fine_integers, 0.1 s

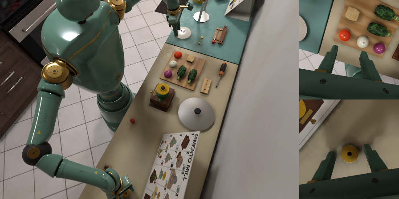R 499 -546 15, 29 -18 -94, -49 -87 1, 60. L 390 353 238, 23 3 -97, 14 -99 0, 46. Base. Camera 619 -411 940, -23 37 -90, 90 44 -5
49875,-54578,1512,29025,-7555,5053,5976,39049,35290,23822,-30959,-2189,-3680,4593,0,0,0

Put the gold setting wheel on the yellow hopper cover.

49886,-54611,1468,29024,-7550,5057,2412,39058,35301,23812,-30959,-2188,-3678,4593,-4,-8,4
